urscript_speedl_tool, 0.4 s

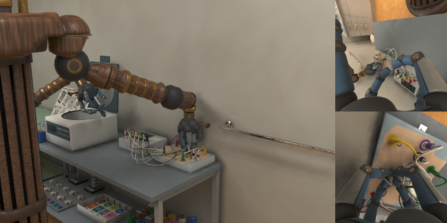R 111 690 1922, 0 100 -1, -93 -1 -38, 17, tips 0 -20 176, 17 0 175, 0 16 175, -17 0 174. L -399 479 1976, 52 70 -49, -85 50 -17, 13, tips 0 16 163, 146 0 157, 0 -16 163, -146 0 157. Base. Camera 755, 0 24 97, 100 1 0

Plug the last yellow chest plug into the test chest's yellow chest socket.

speedl(in_tool([0.002, 0.002, -0.014, 0.00, 0.00, 0.00]), a=5) # right
rq_move(161) # right
set_thumb([0.000, -0.024, 0.003]) # right
set_index([0.019, -0.001, 0.003]) # right
set_middle([0.000, 0.046, 0.003]) # right
set_ring([-0.045, 0.000, 0.005]) # right
speedl(in_tool([0.003, 0.001, -0.001, 0.00, 0.00, 0.00]), a=5) # left
rq_move(238) # left
set_thumb([0.000, 0.000, 0.000]) # left
set_index([0.000, 0.000, 0.000]) # left
set_middle([0.000, 0.000, 0.000]) # left
set_ring([0.000, 0.000, 0.000]) # left
set_base([0.000, 0.000, 0.000])
